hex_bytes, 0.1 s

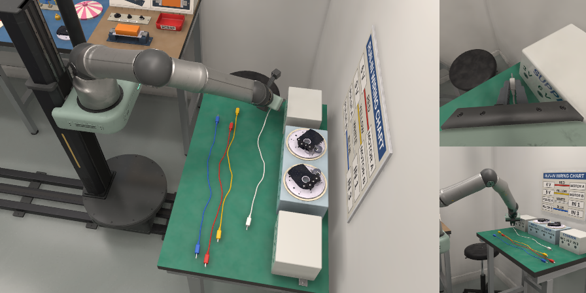R 212 997 976, 44 72 53, 79 -3 -62, 12. Camera 1042, 0 79 61, 100 0 0

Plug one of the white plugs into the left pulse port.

7A887576476A7F78B2FF0
